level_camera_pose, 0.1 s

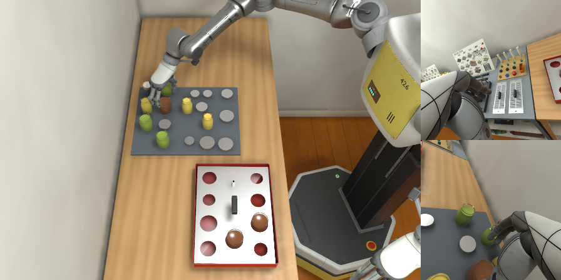R -175 1155 966, 1 100 -1, -69 0 -73, 72, tips 11 7 134, 26 95 135, 7 95 136, -11 44 71. L 377 906 245, 0 100 0, 85 0 52, 104, tips 9 10 133, 25 -112 135, 6 -113 135, -11 -113 131. Base. Camera 1268, 0 83 55, 100 0 0
R456789491501600499431500427072t500500500i500500500m500500500r500500500 L594726311500600500585500552104t500500500i500500500m500500500r500500500 B500500500

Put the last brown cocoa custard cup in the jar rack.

R453794496500600500431500428072
